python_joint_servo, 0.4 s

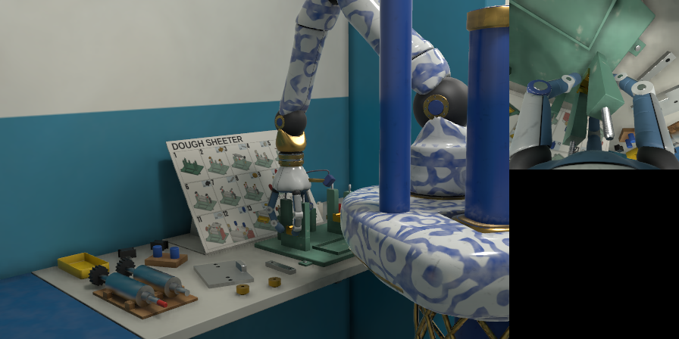R joints -48 34 -6 128 13 19 -91, 319 242 64, -1 1 -100, -53 85 1, 39, tips 0 -31 147, 23 13 147, -23 13 147. Torso joints 591. Base. Camera -976 555 407, 97 -17 -15, -18 -98 -3
arm.servo_j([-0.835, 0.590, -0.104, 2.233, 0.220, 0.327, -1.594])
arm.gripper.move(0.039)
arm.move_thumb(0.000, -0.031, 0.147)
arm.move_index(0.023, 0.013, 0.147)
arm.move_middle(-0.023, 0.013, 0.147)
torso.move(0.591)
base.move(0.000, 0.000, 0.000)

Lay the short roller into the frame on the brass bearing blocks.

arm.servo_j([-0.887, 0.448, -0.151, 2.233, 0.172, 0.470, -1.537])
arm.gripper.move(0.058)
arm.move_thumb(0.000, -0.039, 0.147)
arm.move_index(0.034, 0.019, 0.147)
arm.move_middle(-0.034, 0.020, 0.147)
